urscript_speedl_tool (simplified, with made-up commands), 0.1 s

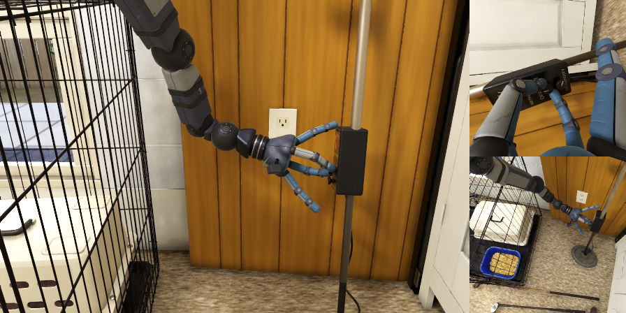R 208 372 839, 94 26 -24, -1 68 73, 13, tips 0 -13 147, 97 0 142, 0 16 147, -115 0 128. Base. Camera 791, -1 37 93, 100 2 0

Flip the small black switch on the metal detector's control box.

speedl(in_tool([0.005, 0.000, -0.002, -0.09, -0.26, 0.41]), a=5)
rq_move(255)
set_thumb([0.000, 0.000, 0.000])
set_index([0.000, 0.000, 0.000])
set_middle([0.000, 0.000, 0.000])
set_ring([0.000, 0.000, 0.000])
set_base([0.000, 0.000, 0.00])
